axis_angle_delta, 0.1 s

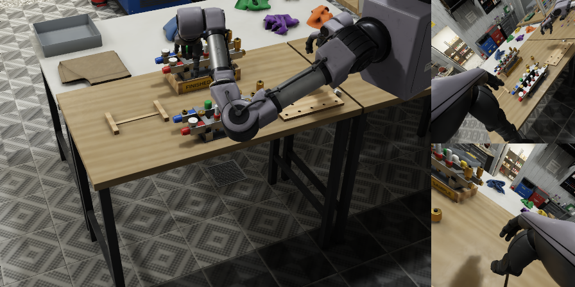R 626 -355 160, 6 7 -100, 97 -26 4, 53, tips 15 13 125, 24 80 125, 5 81 125, -11 40 66, -27 38 59. L 480 400 458, 0 0 -100, -82 57 0, 96, tips 15 12 123, 26 -105 124, 5 -106 125, -16 -106 122, -40 -102 103. Base. Camera -735 1338 1335, 61 -51 -61, -65 -76 -1

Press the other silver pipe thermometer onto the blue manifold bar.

right position: -4.0 -1.2 -2.9; rotation: 0.98 -0.20 0.05 9.4; gripper: 5.4; thumb: 0.0 -0.1 0.0; index: 0.0 0.0 0.0; middle: 0.0 0.0 0.0; ring: 0.0 0.0 0.0; little: 0.0 0.0 0.0
left position: 0.0 0.0 0.0; thumb: 0.0 0.0 0.0
base: 0.0 0.0 0.0
